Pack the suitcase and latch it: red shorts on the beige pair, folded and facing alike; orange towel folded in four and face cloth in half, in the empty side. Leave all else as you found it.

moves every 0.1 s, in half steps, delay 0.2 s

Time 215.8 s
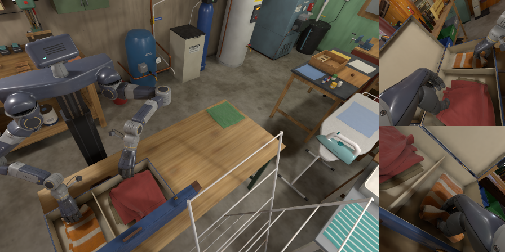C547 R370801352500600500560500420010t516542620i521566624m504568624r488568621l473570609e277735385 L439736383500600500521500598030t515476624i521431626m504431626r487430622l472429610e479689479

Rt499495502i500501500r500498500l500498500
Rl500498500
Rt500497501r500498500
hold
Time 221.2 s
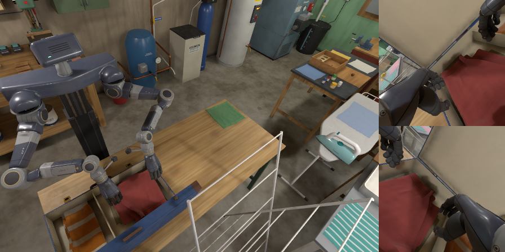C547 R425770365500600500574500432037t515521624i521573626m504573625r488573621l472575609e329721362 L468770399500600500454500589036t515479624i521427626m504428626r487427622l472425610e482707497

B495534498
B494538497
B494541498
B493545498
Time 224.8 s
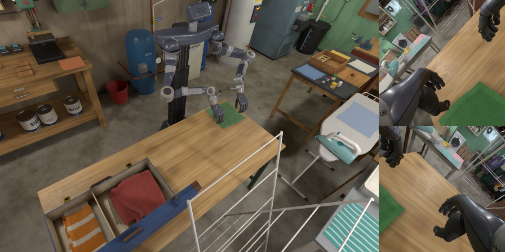C547 R580770520500600500568500427037t515521624i521573626m504573625r488573621l472575609e484721525 L625770550500600500462500592036t515479624i521427626m504428626r487427622l472425610e647707646

B495532498
B495528499
B496525499
B497521499
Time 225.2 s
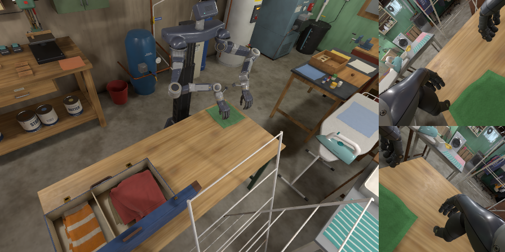C547 R592770531500600500567500426037t515521624i521573626m504573625r488573621l472575609e495721536 L637771561500600500462500593036t515479624i521427626m504428626r487427622l472425610e659707657

B498517499
B498513499
B498508499
B499504500
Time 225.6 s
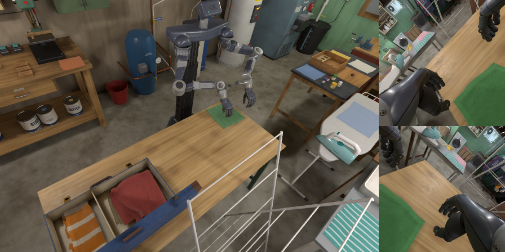C547 R599770537500600500567500426037t515521624i521573626m504573625r488573621l472575609e502721543 L644770567500600500463500593036t515479624i521427626m504428626r487427622l472425610e667707663

hold
hold
hold
hold
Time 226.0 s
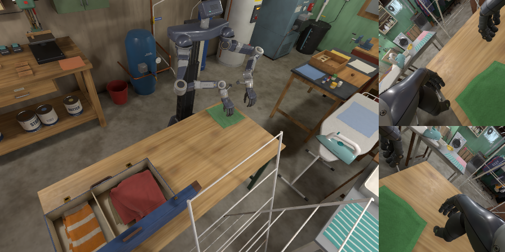C547 R600770539500600500567500426037t515521624i521573626m504573625r488573621l472575609e504721544 L645770568500600500463500593036t515479624i521427626m504428626r487427622l472425610e668707664

hold
R499522504 L499522504
R499548504 L499548504
R499558504 L499558504500498500500
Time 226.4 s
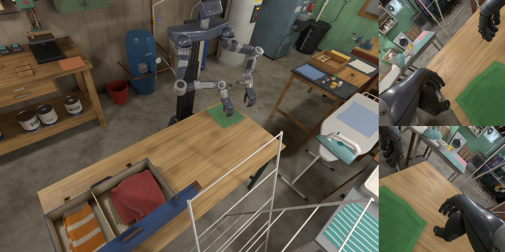C547 R600770538500600500567500426037t515521624i521573626m504573625r488573621l472575609e504721544 L645770568500600500463500593036t515479624i521427626m504428626r487427622l472425610e668707664

R499556504500498500500e502522512 L499556504e489532498
R499556506e502518510 L497554505e489528498
R499554506e502520512 L497554505e487532498
R501554506 L499556504500498498500e487534498
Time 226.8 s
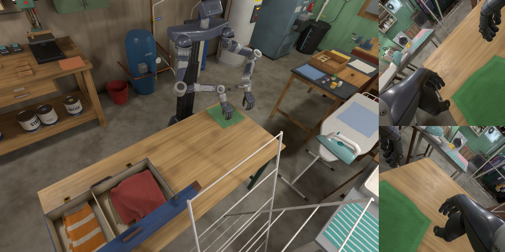C547 R600782539500600500568500426037t515521624i521573626m504573625r488573621l472575609e504727547 L646782569500600500462500592036t515479624i521427626m504428626r487427622l472425610e666714665

R501556504 L499556504e486534498
R499556504500498500500 L499556504e486532498
R497552505 L499552504e486530498
R498538502 L497538505500498500500e487524498
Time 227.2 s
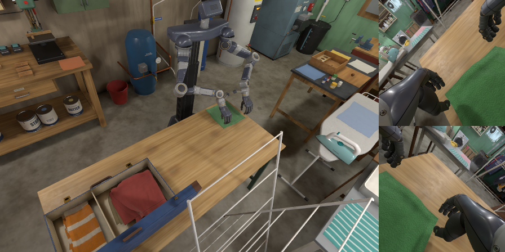C547 R601795540500600500568500427037t515521624i521573626m504573625r488573621l472575609e504732550 L645795570500600500461500592036t515479624i521427626m504428626r487427622l472425610e664721665

R498524502 L498522502e491514497
R498518502 L500518502
R498518502 L498518502
R498518502 L498518500
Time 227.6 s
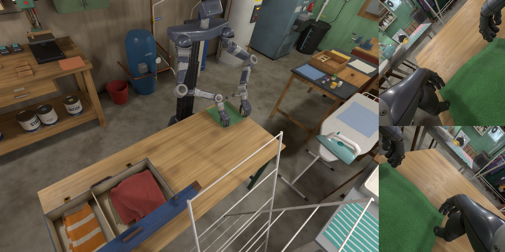C547 R601804540500600500569500427037t515521624i521573626m504573625r488573621l472575609e505735552 L645804570500600500460500592036t515479624i521427626m504428626r487427622l472425610e661726665

R498516500 L498516500
hold
Lm500499500
hold
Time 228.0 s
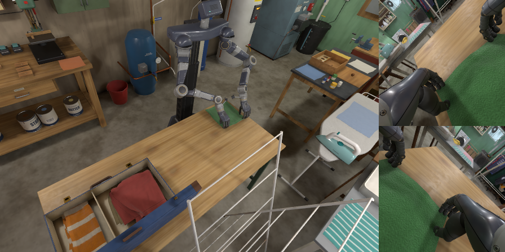C547 R601807541500600500569500427036t515521624i521572626m504572625r488573621l472575609e505737554 L645808570500600500460500592036t515479624i521428625m504428626r487427622l472425610e660728664

hold
Rt500506500i500494500m500496501r500495500l500496500 Lt500495500i500506500m500505500r501506500l500504500
hold
Ri500494500m500495500l500495500 Lm500505500r500506499l500505500
Rt500505500i500493500m500494500r500495500l500495500 Lt500496500i500506500m500505500r500506499l501505500
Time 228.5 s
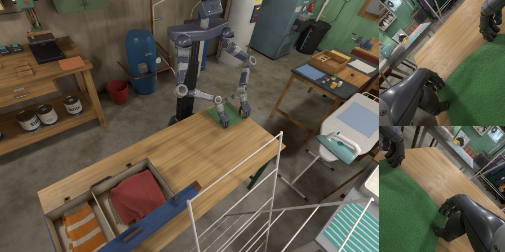C547 R601807541500600500569500427033t515522624i521571626m504571625r488571621l472573609e505737554 L645808570501600500460500592033t515477624i521429626m504430625r487429622l472427610e659729664

Rt500504500i500493500m500495500r500495500l500495500 Lt500496500i500506500m500505500r500506500l501506500
Rt500505500i500493499m500495500l500495500 Lt500496500i500506500m500505500l500506500
Rt500505500i500492499m500495500r500495500l500495500 Lt500495500i500507500m500505500r500505500l500506500
Rt500505500i500493500m500495500r500495500l500494500 Lt500495500i500507499m500505500r500505500l500506500
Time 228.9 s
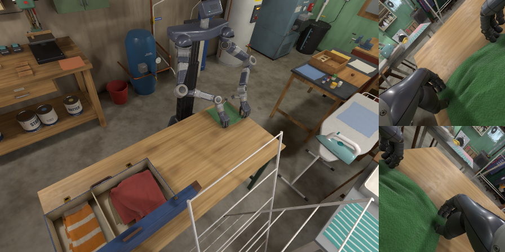C547 R601807541500600500569500427022t515527625i521564626m504565625r488564621l472567609e505737554 L645807570500600500460500592022t515473624i521436626m504436625r488437622l473434610e659729664

Rt500506500m500495500l500494500 Lt500495500i500507499m500505500r500505500l500506500
Rt500506500i500494500m500495500r500495500l500494500 Lt500495500i500507499m500505500r500505500l500506500
R496506501t500506500i500492499m500495500r500495500l500494500 Lt500494500m500505500r500505500l500506499
Rt500507500i500492499m500495500r500495500l500494500 Lt500494500i500505500m500505500r500505500l500506499
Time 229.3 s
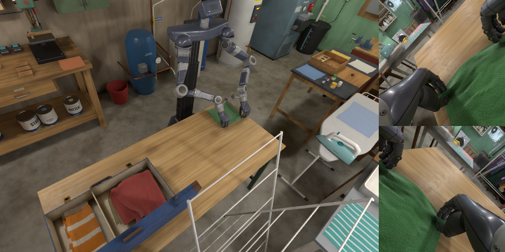C547 R601807541500600500569500427011t515532625i521557626m504559625r488559622l472560609e506737554 L645807570500600500460500592012t515469625i521442625m504442625r488442622l472441610e659729664

Rt501507499i500492498m500495500r500495500l501494500 Lt500494500i500505500m499505500r500505500l500506500
Rt501505499m500495500r500495500l501494500 Lt500493500i500506500m499505500r500506500l500505500
Rt500503499i499497499m500494500r500495500 L500504502t500492499i500507498m500506499r500505500
Ri499497499m500494499r500495500 Lt500493499i499504499m500502500
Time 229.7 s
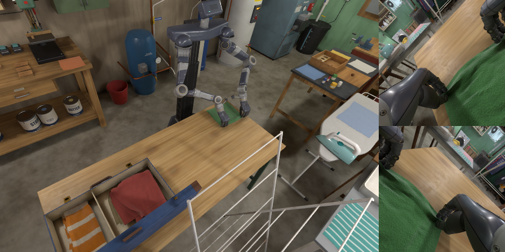C547 R601807541500600500569500427003t515535626i522552626m504554626r488553622l472553610e506737554 L645807570500600500460500592003t515465625i521447626m504447626r488449622l472448609e659729664

Rt501512497i499494498m500497498 Lt502478492i498511496m501505497
Rt503527490i499486494m500495496 Lt504464484i497518492m501509495
Rt505540481i498479490m500491494 Lt506455476i497524488m501512493
Rt506543477i497476488m501489494
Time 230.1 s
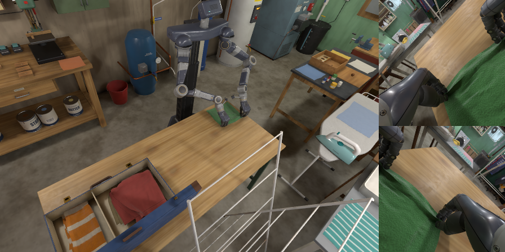C547 R601807541500600500569500427002t515535626i521552626m504551626r488548622l473549610e506737554 L645807570500600500460500592000t514464626i521449626m504449626r488453622l472451609e659728664

hold
Rt505540478
Rm499489494
hold
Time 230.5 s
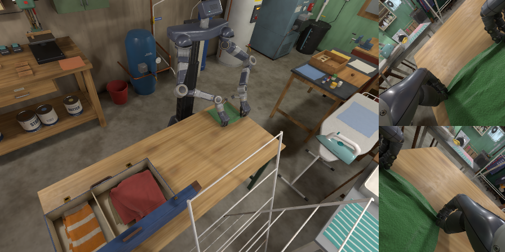C547 R601807541500600500569500427000t516538625i521552626m506552625r488547622l473549610e506737554 L645807570500600500460500592000t515461625i522449626m503451625r488453622l472451609e659728664

Rt505540478m499488494
hold
Rt505541478i497475488
hold
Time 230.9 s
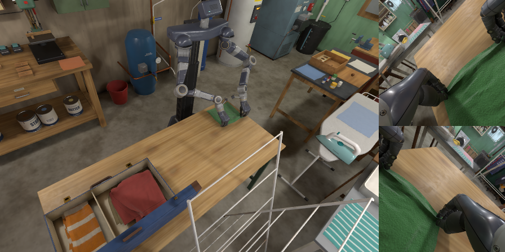C547 R601807541500600500569500427000t515538625i521552626m502550625r488547622l473549610e506737554 L645807570500600500460500592000t515461625i522448626m502451625r488453622l472451609e659728664

hold
Rt505542477m503490495
hold
hold
Ri496475487
Rm503490495
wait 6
Le493512505
Le479536518
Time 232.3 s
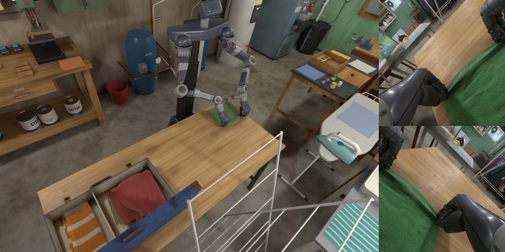C547 R601807541500600500569500427000t516538625i522552626m502548625r488547622l473549610e506737554 L645807570500600500460500592000t515461625i522448626m502451625r488453622l472451609e660728664

Le464554526
Le454560528
Le449560525
L500504502e445556520
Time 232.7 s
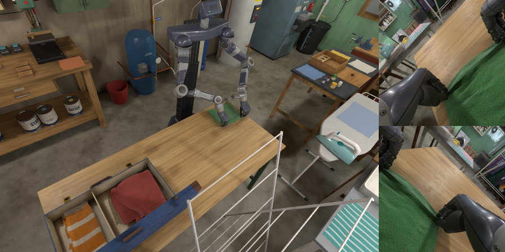C547 R601807541500600500569500427000t516538625i522552626m502548625r488547622l473549610e505737554 L645807570500600500460500592000t515461625i522448626m502451625r488453622l472451609e655735668

Le442554514
Le439550510
Le436548505
Le433544501
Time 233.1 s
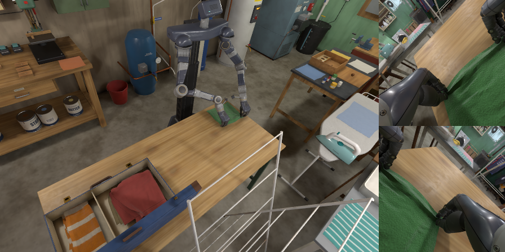C547 R601807541500600500569500427000t516538625i522552626m502548625r488547622l473549610e506737554 L645807570500600500460500592000t515461625i522448626m502451625r488453622l472451609e644747672

Le435538497
Le436534493
Le439528490
Le443524487
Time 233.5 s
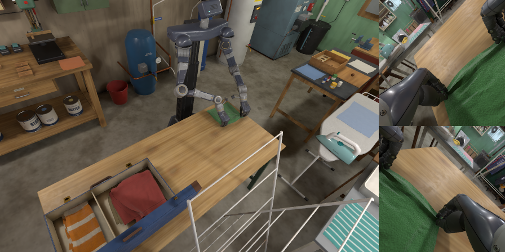C547 R601807541500600500569500427000t516539625i522552626m502548625r488547622l473549610e506737554 L645807570500600500460500592000t515461625i522448626m502451625r488453622l472451609e630756673

Le447520487
Le453516486
Le459512487
Le465508488
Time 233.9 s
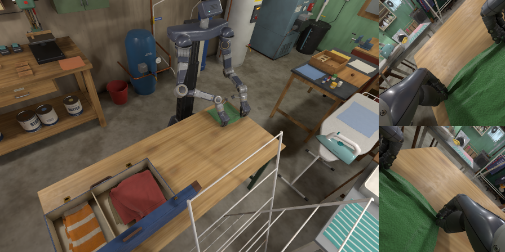C547 R601807541500600500569500427000t516539625i522552626m502548625r488547622l473549610e506737554 L645807570500600500460500592000t515461625i522448626m502451625r488453622l472451609e618761670

Le467506487
Le472506489
L501504504e476504490
R496500503498500500500 L499500506e479504495
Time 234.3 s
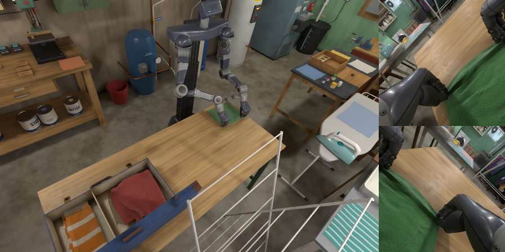C547 R601807541500600500569500427000t516539625i522552626m502548625r488547622l473549610e506737554 L645807570500600500460500592000t515461625i522448626m502451625r488453622l472451609e610763667

R495490507498500498500 L497490509500500500500
R493482509 L496482511498500498500
R491478510498500498500 L496476511496500499500
R491476510 L494476511496500499500
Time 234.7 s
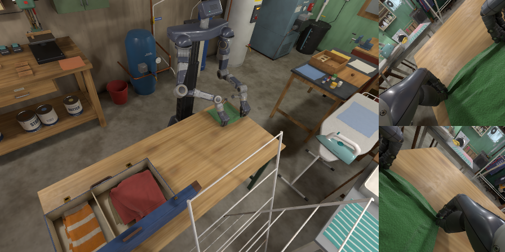C547 R600807541501600500569499427000t516539625i522552626m502548625r488547622l473549610e505737554 L645807570500600500461500592000t515461625i522448626m502451625r488453622l472451609e606764666

R493476509498500498500 L494476511
R492478512495500497500e489496498 L492478514498500498500
R487478517495500497500 L489478518495500497500
R486476523495500497500 L486476523493500497500
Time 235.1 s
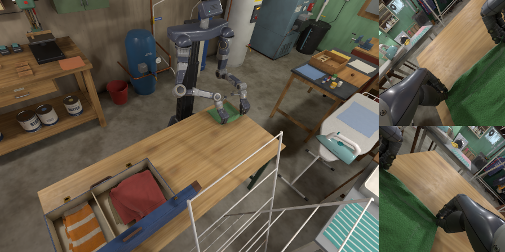C547 R599802543502600498569498427000t516539625i522552626m502548625r488547622l473549610e502737554 L644802572501600497461503592000t515461625i522448626m502451625r488453622l472451609e603765668

R484476523495502495500 L486476523493500497500
R484478523495500495500 L486476525496500499500
R484478523495500497500 L486478525496500499500
R486482523495500497500 L486482523493500497500
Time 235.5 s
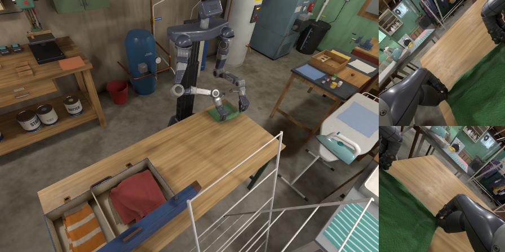C547 R597797546505600495569493428000t516539625i522552626m502548625r488547622l473549610e498737555 L641797576503600493461507592000t515461625i522448626m502451625r488453622l472451609e596765672

R486490523495500497500 L486490523493500497500
R484494523495500497500e483504507 L486494523495500497500
R484494523495500495500e483502507 L486494523493500497500
R484494523495500495500 L484494525493500497500
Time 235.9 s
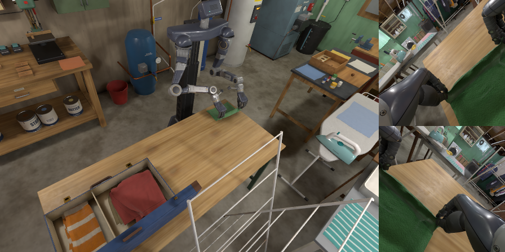C547 R593793551508599491568488428000t516539625i522552626m502548625r488547622l473549610e494739557 L638793581505599488461512591000t515461625i522448626m502451625r488453622l472451609e587764675

R484494523495500495500 L486494525493500497500
R484494523495500497500 L486494523493500497500
R486494523495500497500 L486494523493500497500
R484500525495500495500 L484500525493500497500
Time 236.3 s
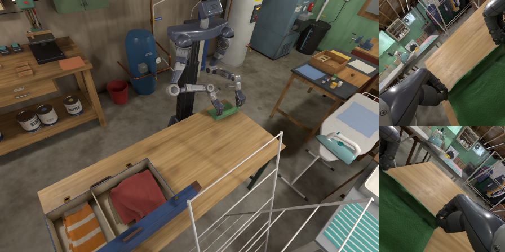C547 R591792556512599488567483428000t516539625i522552626m502548625r488547622l473549610e490740559 L635792585507599484461517591000t515461625i522448626m502451625r488453622l472451609e578762679

R482510527493500493500 L482510527493500497500
R482514527493500493500 L483514529491500495500
R482514527493500493500 L483514529489500496500
R483516529493500493500 L482516527489500496500
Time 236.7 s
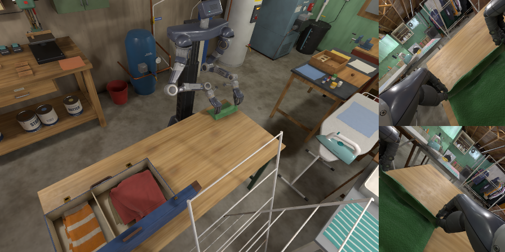C547 R587792561515597484567478429000t516539625i522552626m502548625r488547622l473549610e487742562 L632792590509597479461522590000t515461625i522448626m502451625r488453622l472451609e568758683

R482516527493500493500 L482516527491500495500
R482518525493500493500 L484518527491500495500
R484520525493500493500 L486520525491500497500
R486522523493500495500 L486522523491500497500
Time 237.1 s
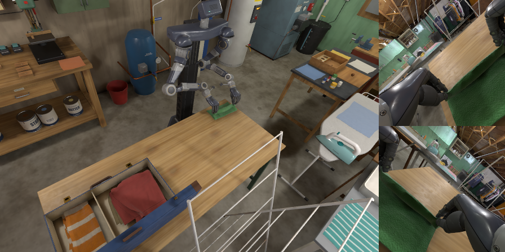C547 R583795567521595477565469431000t516539625i522552626m502548625r488547622l473549610e483744566 L628795596513595471462531587000t515461625i522448626m502451625r488453622l472451609e560753690

R487522520493500495500 L487522520491500495500
R489520518495500495500 L487522518493500495500
R489518518495500495500e511498492 L489518518493500497500
R489518516e552476448 L493514515494500499500
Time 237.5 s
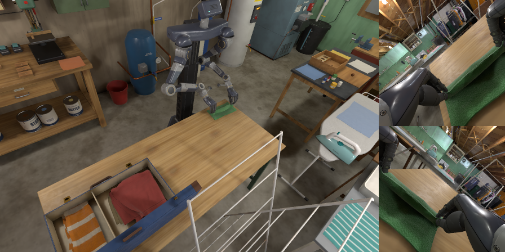C547 R580800571526593472563462433000t516539625i522552626m502549625r488547622l473549610e482745568 L625800601515592465463538585000t515460625i522448626m502451625r488453622l472451609e560749699

R494510511498500498500e578464432 L494512511496500499500
R500502502498500498500e552476461
Re516494489
hold
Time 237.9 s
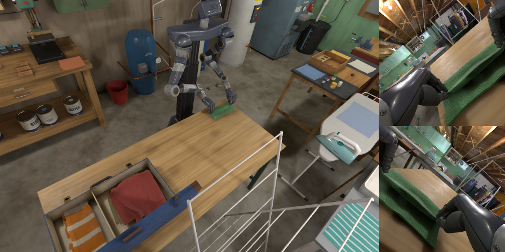C547 R579803574529591470562458434000t516539625i522552626m502549625r488547622l473549610e492741559 L623803604517591461464542583000t515460625i522448626m502451625r488453622l472451609e566747707

L498498502
hold
Ri496474487
Rt503531485i497482492m503495497r499505501l499504500 Lt504469484i497517492m502504497r499496500l499496501
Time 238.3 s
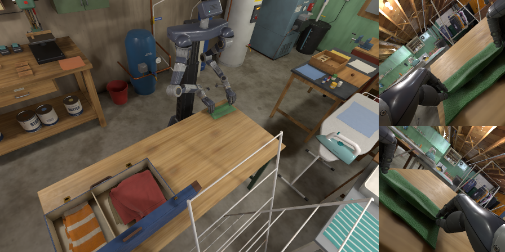C547 R579803574529591469562458434000t516539625i522552626m502549625r488547622l473549610e494740558 L623803604517591461464542583000t515460625i522448626m502451625r488453622l472451609e566747708

Rt500508495i499502499m501509500r498517503l498512501 Lt501492495i499499498m501492500r499486501l499490501
Rt499488499i499514499m500519501r500518501l499518500 Lt499512499i499486500m501486500r499482501l500480500
Rt499485500i499516500m501515500r500516499 Lt499516499i498486499m501483500r500481501l501483500
Rt499482501i499515498m501515500r501509498l501508499 Lt500519500i497485498m501483500r501490499
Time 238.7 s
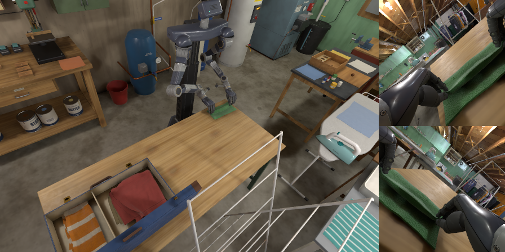C547 R579803574529591469562458434000t516539624i522556627m503553625r486557624l471556610e493740558 L623803604517591461464542583000t516460624i523445626m503447624r487445622l471444610e566747708

Rt500491500i500507499m501506499l501506499 Lt500509500i499493499m500492500r501495499l501495499
Rt500498500i500501499m500503500
Lt500499501i500501501m500501501
Ll500499500
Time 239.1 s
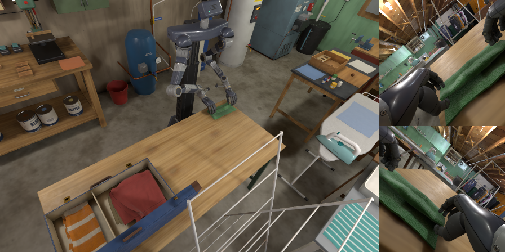C547 R579803574529591469562458434032t515523624i521571625m504570625r487569622l472569609e493740558 L624803604517591461464542583032t515477624i521430625m504430625r487431622l472430609e566747708

Rt500501500
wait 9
Le509498507
Le516498511
Le512500508
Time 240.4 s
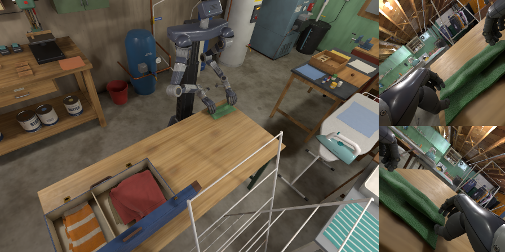C547 R579803574529591469562458434030t515525624i521569625m504569625r487569622l472571609e493740558 L623803604517591461464542583030t515476625i521431625m504431626r488431622l472428609e566747708

R499500504507500507500 L496500501511500504500e476504476
R497502505517500515500 L496502503522500508500
R496502503520500521500 L499502504526500512500
R498502502522500521500 L496502503527500514500
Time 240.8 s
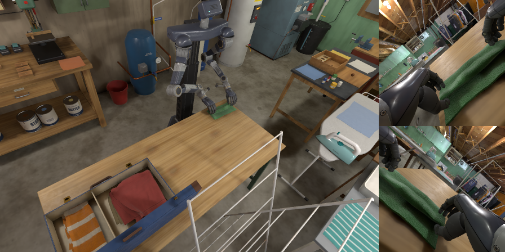C547 R579804575527592472563461433030t515525624i521569625m504569625r487569622l472571609e493740558 L623804604515592464464539585030t515476625i521431625m504431626r488431622l472428609e566747707

R499502506519500519500 L499502504524500512500
R499500506517500517500 L499502506522500510500
R499500506517500515500 L499500506522500508500e515518479
R497500505517500515500 L497500505522500508500e529520489
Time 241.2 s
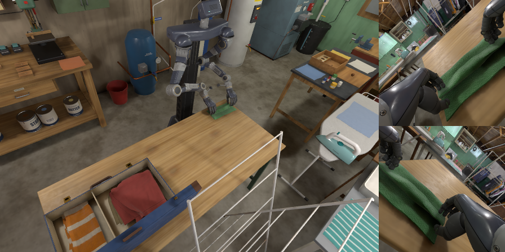C547 R578805576513598487567482428030t515525624i521569625m504569625r487569622l472571609e493737556 L622805605507598483461519590030t515476625i521431625m504431626r488431622l472428609e559750694

R497502505517500515500 L497502505520500509500
R499502506515500514500 L497502505520500509500
R494502513510500510500 L494502511513500506500
R487500520m500499500 L487502520507500503500
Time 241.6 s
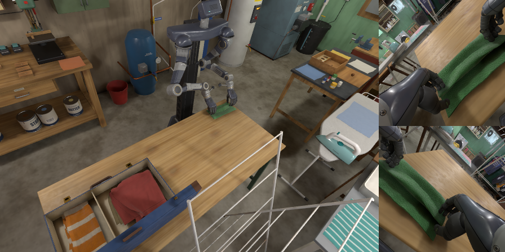C547 R577805577502600498568497427030t515525624i521569625m504569625r487569622l472571609e494736554 L622805606501600497460503592030t515476625i521431625m504431626r488431622l472428609e563754691

R484500525i500499501 L484502525i501500500m500501500
R484500523500500500500e500500500 L484500525
R484502523502500502500 L484500525
R486502523 L484502523502502502500
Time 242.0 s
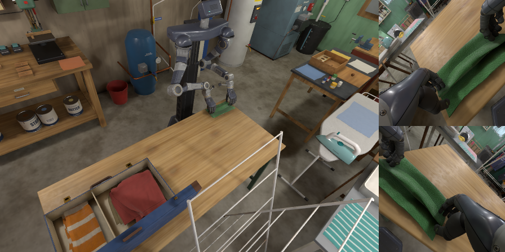C547 R575805580496600504568506427030t515525624i521569625m504569625r487569622l472571609e494736555 L620805609498600505460494592030t515476625i521431625m504431626r488431622l472428609e563754691

R486502523 L486502523
R486502523500500502500 L486502523
R484502525 L484502525502500500500
R484502525502500502500 L484502525e492486522
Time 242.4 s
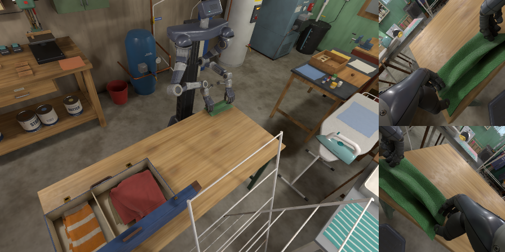C547 R572805585496600505568506427029t515525624i521569626m504569625r487569622l472571609e494737555 L616805615497600506461493592030t515476625i521431625m504431625r488431622l472428609e559750694

R484502525i499500499 L486502525502500502500i499500500m499500499e494486523
R486498523 L486500523
R492478514 L492478514500500500500
R500454502498500498500 L500454502498500498500i500501500
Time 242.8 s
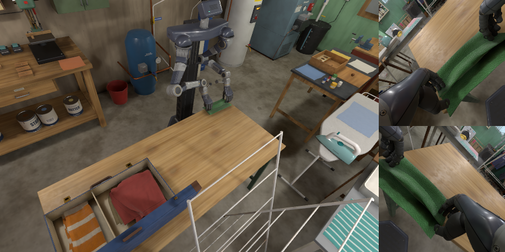C547 R569805589495600506568508427029t515525624i521569626m504569625r487569622l472571609e494738556 L613805619497600507461492592030t515476625i521431625m504431625r488431622l472428609e556747699

R503440495495500497500i501500500 L503440495495500497500
R503438493495500497500 L503438495493500497500m501500501
R503438495495500497500e504488489 L503438495494500499500
R505438495495500495500e509490490 L503438495496500499500i500499500
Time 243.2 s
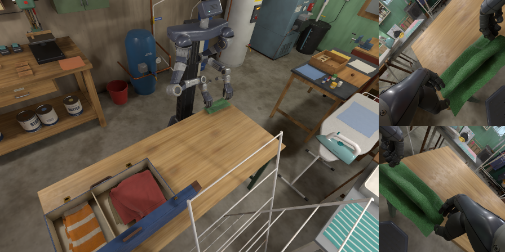C547 R568799591496600505568506427029t515525624i520569625m504568625r487569622l472571609e493737556 L613799621498600506461493592030t515476625i521431625m503431625r488431622l472428609e555745700

R505438495495500495500 L505438495495500497500
R503442495495500497500 L505442495494500499500
R502462498 L502462498496500499500
L500486500
